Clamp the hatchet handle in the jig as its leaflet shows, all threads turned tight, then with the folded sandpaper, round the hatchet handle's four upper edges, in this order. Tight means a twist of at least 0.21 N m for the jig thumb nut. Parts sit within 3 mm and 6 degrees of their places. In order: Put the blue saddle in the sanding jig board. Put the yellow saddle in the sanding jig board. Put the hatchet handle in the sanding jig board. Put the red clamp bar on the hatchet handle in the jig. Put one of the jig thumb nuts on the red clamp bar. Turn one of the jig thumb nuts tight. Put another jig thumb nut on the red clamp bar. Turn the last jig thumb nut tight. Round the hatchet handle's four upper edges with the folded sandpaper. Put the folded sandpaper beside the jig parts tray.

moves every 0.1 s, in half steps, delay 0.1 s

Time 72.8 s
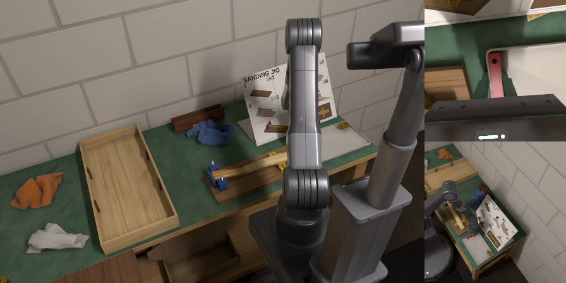C541 R575757530502600500592498540024e556616494

R502500499
hold
hold
hold
R505484497
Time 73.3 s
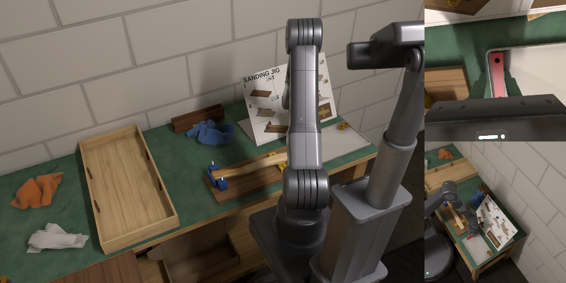C541 R575757530501600500592499540036e556616494

R513472498499502503500
R526478499
R538494502
R536506501
R527512501
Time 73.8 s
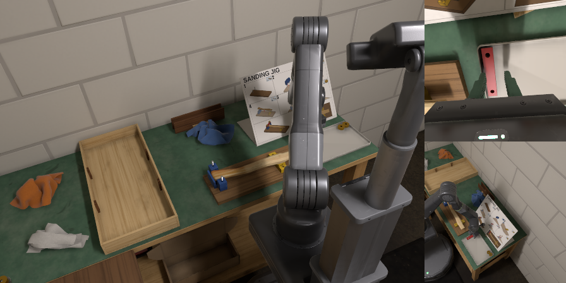C541 R582754531499600500592501539036e561614492

R513514500
R504514500
R502508499
hold
hold
R506502499
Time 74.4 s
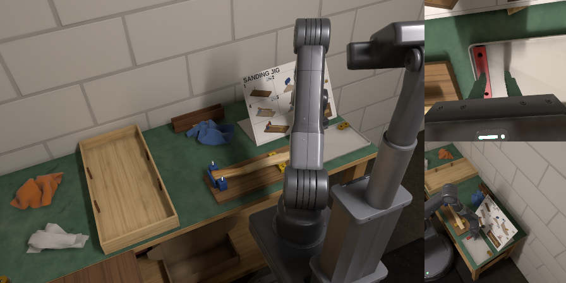C541 R583756531500600500592501539036e562616494

R512502501
R516502501502500499500
R517502503
R514502502
R514502502
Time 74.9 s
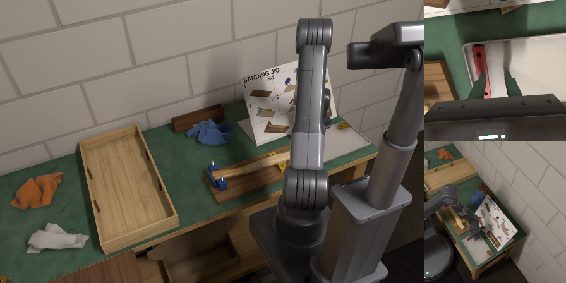C541 R586756531500600500592500539036e564616494

R514502502
R514500502
R509494500
R500488500
R485488501
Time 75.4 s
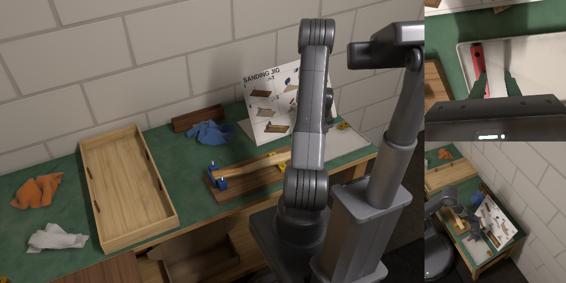C541 R588755532500600500592500539036e565616493

R474492501
R472496502
R478498501
R488500499
hold
